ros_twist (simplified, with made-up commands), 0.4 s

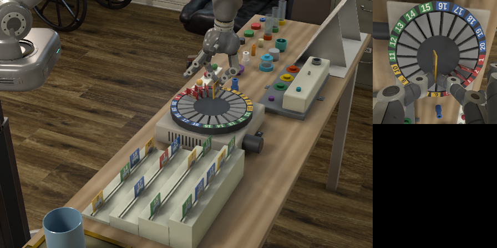R 663 156 202, -6 2 -100, -93 36 6, 0, tips 0 -12 175, 30 103 174, 0 9 177, -30 94 176. Base. Camera 678 -1537 1104, -6 84 -54, 100 7 0

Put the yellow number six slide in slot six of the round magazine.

twist: {linear: {x: 0.040, y: 0.181, z: -0.054}, angular: {x: 0.02, y: 0.02, z: -0.02}}
gripper: {position: 0.000}
thumb: {thumb_x: 0.000, thumb_y: 0.000, thumb_z: 0.000}
index: {index_x: 0.000, index_y: 0.000, index_z: 0.000}
middle: {middle_x: 0.000, middle_y: 0.000, middle_z: 0.000}
ring: {ring_x: 0.000, ring_y: 0.000, ring_z: 0.000}
cmd_vel: {linear: {x: 0.000, y: 0.000}, angular: {z: 0.000}}
